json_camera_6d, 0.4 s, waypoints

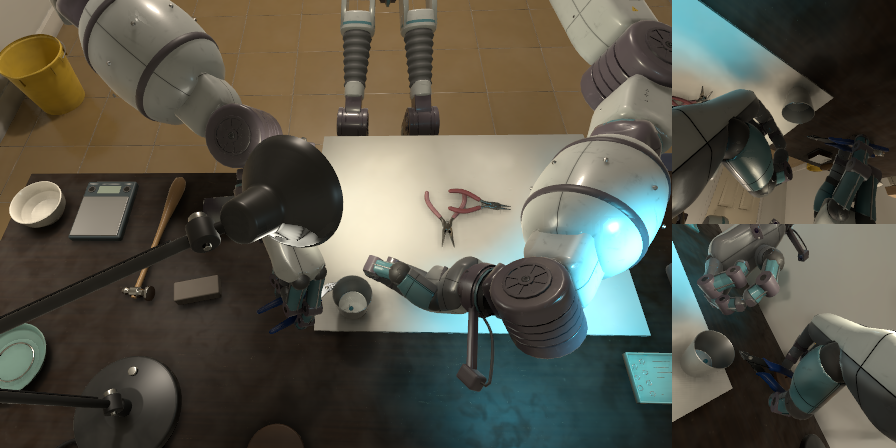R -66 121 648, -12 79 60, 53 56 -64, 26, tips 23 25 153, 22 87 154, 9 56 79. L 43 60 649, -88 -33 33, -26 -22 -94, 0, tips 24 -49 133, 27 -69 135, 9 -55 89. Camera 741, -5 -50 -87
{"right": {"position": [-0.066, 0.121, 0.648], "rotation": [0.839, -0.241, 0.489, 0.532, 0.557, -0.638], "gripper": 0.026, "thumb": [0.023, 0.025, 0.153], "index": [0.022, 0.087, 0.154], "middle": [0.009, 0.056, 0.079]}, "left": {"position": [0.043, 0.060, 0.649], "rotation": [-0.386, 0.916, -0.107, -0.263, -0.221, -0.939], "gripper": 0.000, "thumb": [0.024, -0.049, 0.133], "index": [0.027, -0.069, 0.135], "middle": [0.009, -0.055, 0.089]}}

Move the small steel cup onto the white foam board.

{"right": {"position": [-0.084, 0.108, 0.660], "rotation": [0.838, -0.243, 0.489, 0.532, 0.562, -0.633], "gripper": 0.011, "thumb": [0.024, 0.034, 0.152], "index": [0.023, 0.078, 0.152], "middle": [0.009, 0.056, 0.079]}, "left": {"position": [0.054, 0.060, 0.653], "rotation": [-0.388, 0.862, -0.326, -0.305, -0.454, -0.837], "gripper": 0.000, "thumb": [0.024, -0.049, 0.133], "index": [0.027, -0.067, 0.134], "middle": [0.009, -0.055, 0.089]}}
